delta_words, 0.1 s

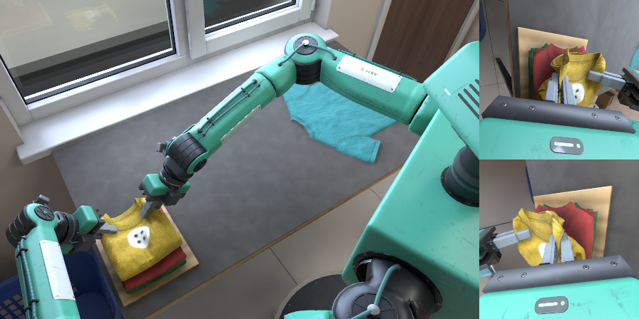R -218 834 518, -54 80 -26, 64 59 49, 7. L -302 834 463, 44 80 41, 71 -59 40, 6. Base. Camera 921, 1 77 64, 100 -2 0

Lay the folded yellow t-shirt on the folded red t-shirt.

R left 2 down 10 away 2 tipnear 3 tipright 1 close 1 L left 2 down 10 away 3 tipnear 2 tipright 2 open 1 B500500500
